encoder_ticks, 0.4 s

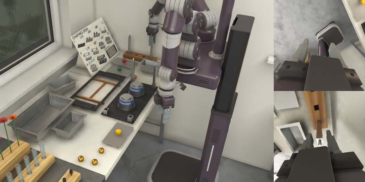R joints 34 52 31 59 0 38 -33, 457 -459 936, -1 0 -100, -2 -100 0, 40. L joints 86 26 12 142 -10 -1 -35, 79 416 1021, 0 1 -100, 66 -75 0, 60. Torso joints 846. Base. Camera -205 1460 1861, 31 -77 -55, -92 -39 4
2438,2640,2400,2720,2046,2485,1671,40,3023,2344,2189,3666,1939,2037,1653,60,846,0,0,2048

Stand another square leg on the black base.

2438,2656,2401,2711,2046,2476,1670,40,3024,2345,2187,3667,1938,2037,1654,60,846,0,0,2048
